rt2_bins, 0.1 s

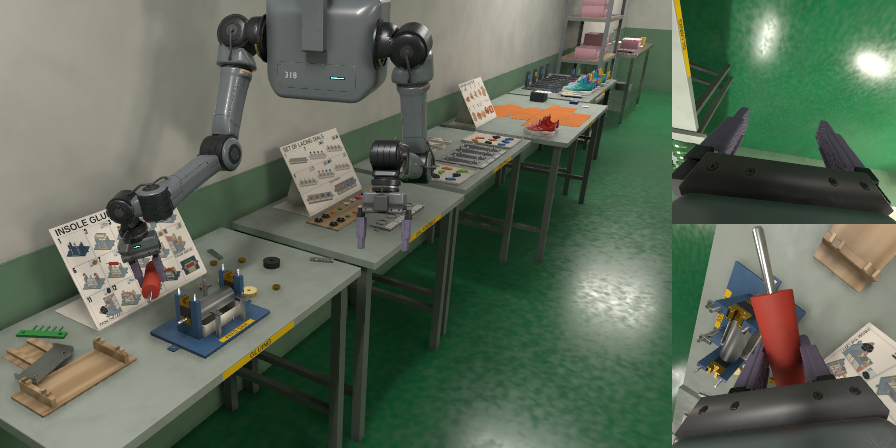R 476 -314 165, -10 20 -97, 48 -85 -23, 43. L 417 279 328, 34 8 -94, 2 100 9, 94. Base. Camera 1679 536 908, -89 -26 -38, -29 96 2

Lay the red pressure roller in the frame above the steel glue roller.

0 124 134 133 127 120 157 173 128 128 128 128 128 128 0 128 128 128
